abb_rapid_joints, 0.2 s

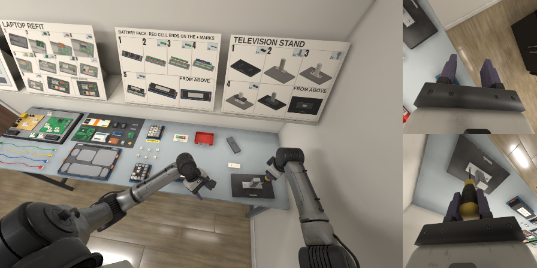R joints 55 2 -61 47 47 -84 -42, 624 -42 202, -1 -1 -100, -98 17 1, 29. L joints -1 21 -15 111 54 -92 111, 360 155 182, -5 -57 -82, -100 9 0, 50. Torso joints 574. Base. Head 40 56. Camera 215 46 911, 43 36 -83, 64 -77 0
T_ROB_R: MoveAbsJ [55.4,2.3,-61.1,47.1,47.4,-84.2,-41.8], vmax, fine, tool0;
T_ROB_R: g_MoveTo 28.7;
T_ROB_L: MoveAbsJ [-1.2,21.1,-15.0,110.8,54.1,-91.6,110.6], vmax, fine, tool0;
T_ROB_L: g_MoveTo 49.6;
Set_torso [573.7];
Set_base [0.0,0.0,0.0];
Set_head [40.0,55.9];

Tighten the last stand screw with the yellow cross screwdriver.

T_ROB_R: MoveAbsJ [56.7,3.1,-64.9,47.7,50.6,-83.0,-70.5], vmax, fine, tool0;
T_ROB_R: g_MoveTo 0.3;
T_ROB_L: MoveAbsJ [-1.1,21.1,-15.0,110.7,54.1,-91.6,110.6], vmax, fine, tool0;
Set_base [0.1,0.0,0.0];
Set_head [39.9,55.9];
